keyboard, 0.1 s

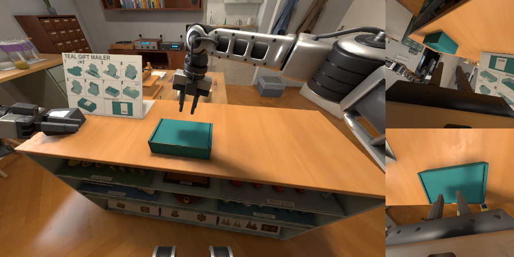R -20 254 385, -20 98 0, 98 20 -8, 30. L -363 257 301, 83 44 35, -47 20 86, 30. Base. Head 0 42. Camera 413, 0 67 74, 100 0 0

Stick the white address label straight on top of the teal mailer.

R> a3 r5 w7 i4 q6 l4 L> a21 r2 w4 k5 q6 l5
